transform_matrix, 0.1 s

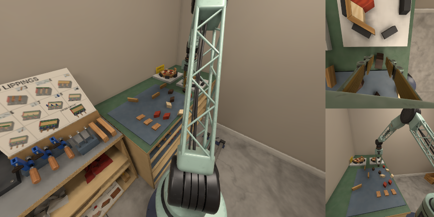R 433 -748 67, -1 -1 -100, -99 15 1, 49. Base. Head -52 41. Camera 32 144 601, 47 -59 -66, -79 -62 0
matrix: -0.147 -0.989 -0.013 0.433 -0.989 0.147 -0.008 -0.748 0.010 0.012 -1.000 0.067; gripper: 0.049
base: 0.000 0.000 0.000
head: -0.906 0.716

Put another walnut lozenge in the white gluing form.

matrix: -0.050 -0.995 -0.092 0.436 -0.998 0.052 -0.025 -0.746 0.030 0.091 -0.995 0.076; gripper: 0.050
